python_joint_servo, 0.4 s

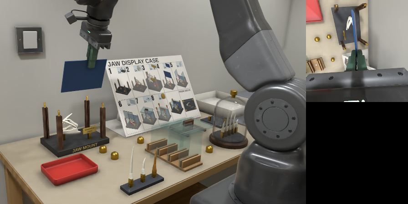R joints -12 37 71 -3 54 -77, 680 50 281, 31 2 -95, 95 -1 31, 2. Torso joints 494. Base. Camera -178 545 436, 72 -64 -27, -66 -75 4
arm.servo_j([-0.202, 0.646, 1.235, -0.056, 0.948, -1.339])
arm.gripper.move(0.002)
torso.move(0.494)
base.move(0.000, 0.000, 0.000)

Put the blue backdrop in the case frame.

arm.servo_j([-0.211, 0.954, 0.656, -0.009, 1.487, -1.364])
arm.gripper.move(0.000)
